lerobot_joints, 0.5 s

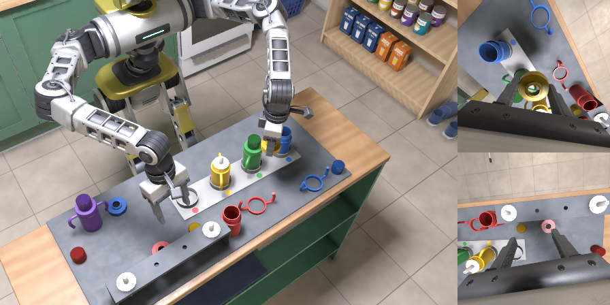R joints 109 33 -108 65 -78 76 22, 609 -237 201, 24 4 -97, 14 -99 0, 70. L joints 111 13 -120 57 -59 82 78, 570 116 181, 0 0 -100, 66 -75 0, 56. Torso joints 390. Base. Camera 1141 -494 1185, -48 38 -79, 58 81 4
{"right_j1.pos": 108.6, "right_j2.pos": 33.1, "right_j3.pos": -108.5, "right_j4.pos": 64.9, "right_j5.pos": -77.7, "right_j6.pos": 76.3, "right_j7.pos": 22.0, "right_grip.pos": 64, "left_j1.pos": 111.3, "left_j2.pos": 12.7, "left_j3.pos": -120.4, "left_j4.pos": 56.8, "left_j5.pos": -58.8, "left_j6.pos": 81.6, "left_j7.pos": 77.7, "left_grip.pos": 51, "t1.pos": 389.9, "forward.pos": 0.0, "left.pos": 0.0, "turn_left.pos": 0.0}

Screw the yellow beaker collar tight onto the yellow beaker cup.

{"right_j1.pos": 108.5, "right_j2.pos": 33.1, "right_j3.pos": -108.5, "right_j4.pos": 64.9, "right_j5.pos": -77.7, "right_j6.pos": 76.2, "right_j7.pos": 22.0, "right_grip.pos": 64, "left_j1.pos": 118.7, "left_j2.pos": 0.2, "left_j3.pos": -123.3, "left_j4.pos": 63.5, "left_j5.pos": -48.5, "left_j6.pos": 77.5, "left_j7.pos": 143.2, "left_grip.pos": 42, "t1.pos": 390.0, "forward.pos": -0.1, "left.pos": 0.0, "turn_left.pos": 0.0}
